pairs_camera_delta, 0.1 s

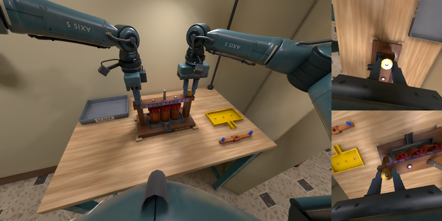R 104 -82 490, 0 75 66, -98 13 -15, 27. L -113 -46 449, 0 75 67, -19 -65 73, 27. Base. Head -4 42. Camera 438, 0 -75 -67

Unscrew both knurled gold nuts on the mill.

R: position x=+0 y=-1 z=+0 rotation rx=+0.0 ry=-2.1 rz=-1.9 grip=-8 | L: position x=+0 y=+0 z=+0 rotation rx=+0.0 ry=-2.1 rz=-1.9 grip=-8 | base forward=+0 left=+0 turn_left=+0.0
